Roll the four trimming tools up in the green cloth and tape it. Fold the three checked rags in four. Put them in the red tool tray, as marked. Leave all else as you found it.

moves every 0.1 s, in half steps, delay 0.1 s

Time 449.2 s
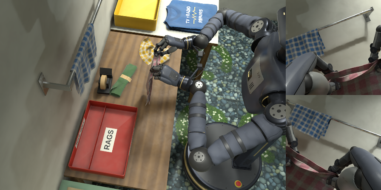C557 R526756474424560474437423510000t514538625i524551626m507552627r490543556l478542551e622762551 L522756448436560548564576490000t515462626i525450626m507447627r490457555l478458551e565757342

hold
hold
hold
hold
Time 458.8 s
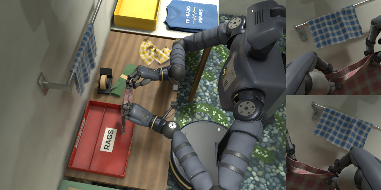C557 R494755424425560474436424510000t514538625i524551626m507552627r490543556l478542551e561778507 L490759398436560548564576490000t515462626i525450626m507447627r490457555l478458551e572741300

R513544501499500496500e518514510 L509544502500500498500
R511542502 L509542502499500496500
R505524503500500498500 L506526501
hold
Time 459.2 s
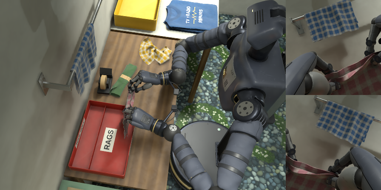C557 R496764425426562474434425510000t514538625i524551626m507552627r490543556l478542551e565781509 L492768399438562547566574489000t515462626i525450626m507447627r490457555l478458551e572744301

hold
R502500500
hold
hold
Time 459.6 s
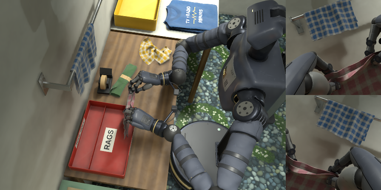C557 R496764425426562474434426510000t514538625i524551626m507552627r490543556l478542551e566782509 L492768399438562547566574489000t515462626i525450626m507447627r490457555l478458551e572745301

hold
hold
hold
hold
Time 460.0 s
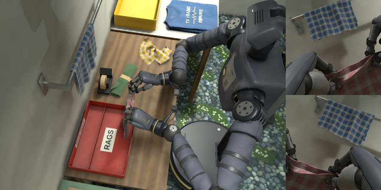C557 R496764425426562474434426510000t514538625i524551626m507552627r490543556l478542551e566782509 L492768399438562547566574489000t515462626i525450626m507447627r490457555l478458551e572745301

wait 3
R498504500 L500504500
R498510500 L500510500
R496518499 L496518499
R493526497 L491526498502500500500
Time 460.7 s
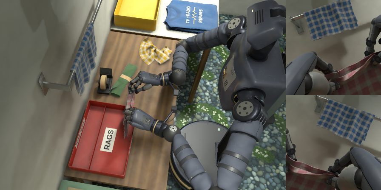C557 R496765425426562474434426510000t514538625i524551626m507552627r490543556l478542551e566782509 L492769399438562547566574489000t515462626i525450626m507447627r490457555l478458551e572745301

R487532499 L487530499
R484532501 L484532501
R478532504500500498500 L478532502
R472530504e497496505 L472530504500500498500e482512514
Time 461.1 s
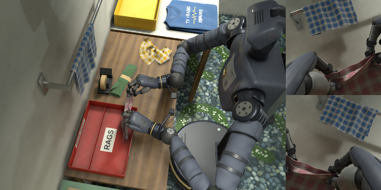C557 R493772424426562474434426510000t514538625i524551626m507552627r490543556l478542551e568784510 L489776398438562548566574490000t515462626i525450626m507447627r490457555l478458551e571750303

R468528505500500498500 L470528502
R468528505500500498500 L468528505500500498500
R472528504 L470530504
R472528504500500498500 L472528504500500498500
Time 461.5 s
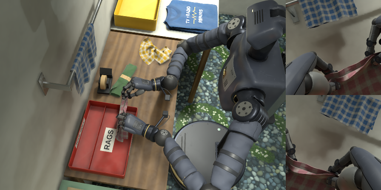C557 R487777425427563473433427511000t514538625i524551626m507552627r490543556l478542551e568783510 L483782399439563548567573490000t515462626i525450626m507447627r490457555l478458551e568752306

R472528504 L472526502
R472528504 L472526502
R472528504 L472528504
R472528504500500498500 L472528504500500498500
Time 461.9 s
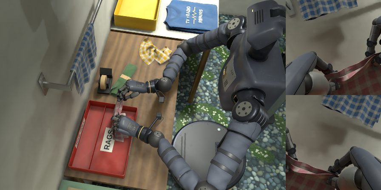C557 R481784426428564473432427511000t514538625i524551626m507552627r490543556l478542551e568784509 L477788400439563548568573490000t515462626i525450626m507447627r490457555l478458551e566756309

R473528506e493494495 L471528506
R473526506 L470526504
R471526506500500498500 L473526506500498498500e484512520
R470528504 L472526504e482512520
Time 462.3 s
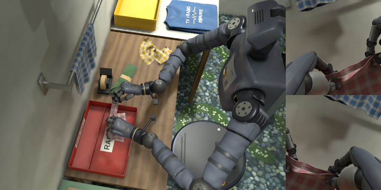C557 R475790427428564473432428511000t514538625i524551626m507552627r490543556l478542551e567783508 L471794401440564548568572489000t515462626i525450626m507447627r490457555l478458551e563760314

R470526504 L470526504
R472526504 L471526506
R475524505 L473522506500500498500
R479522506500500498500 L478520504
